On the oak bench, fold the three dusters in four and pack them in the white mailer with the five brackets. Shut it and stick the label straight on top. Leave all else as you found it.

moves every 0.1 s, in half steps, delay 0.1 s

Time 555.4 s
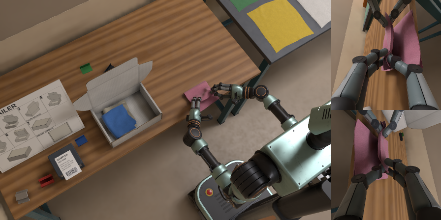C568 R586905442408534518475411539000t500494646i512505647m488505647e683870366 L566905429519535592526588461000t500508645i512497646m488496647e597870310

R508506491503500501500 L509506489503500501500
R510508491 L511508488503500503500
R511510490503500501500 L512510486505502503500
R511512490503500503500 L512510486
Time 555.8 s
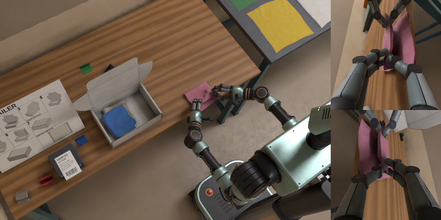C568 R588907441408534519475411538000t500494646i512505647m488505647e685870365 L567907427519534592525589462000t500508645i512497646m488496647e599869308

R511512490505500503500 L512512486505500503500
R510510491505500503500 L511510488
R508506491 L511508488503500503500
R506504494503500501500 L508506491
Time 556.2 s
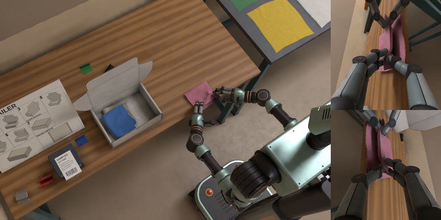C568 R589909439407532520477409535000t500494646i512505647m488505647e686870364 L569909425519531593524591465000t500508645i512497646m488496647e600869306

R504504494 L506504494503500501500
R503502497
hold
hold
